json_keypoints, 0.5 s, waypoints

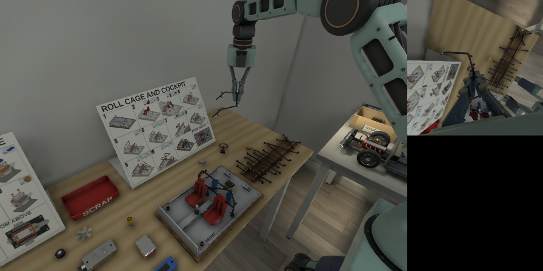R 616 -187 244, -2 -3 -100, -80 -61 3, 3. Base. Camera 170 442 596, 57 -58 -59, -69 -72 4
{"arm": {"points": [618.2, -183.5, 364.2, 624.6, -180.0, 243.9, 606.5, -193.8, 244.7]}, "base": [0.0, 0.0, 0.000]}

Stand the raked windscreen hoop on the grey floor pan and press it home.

{"arm": {"points": [558.3, 33.9, 355.3, 542.7, 5.6, 239.3, 533.6, -10.9, 246.2]}}
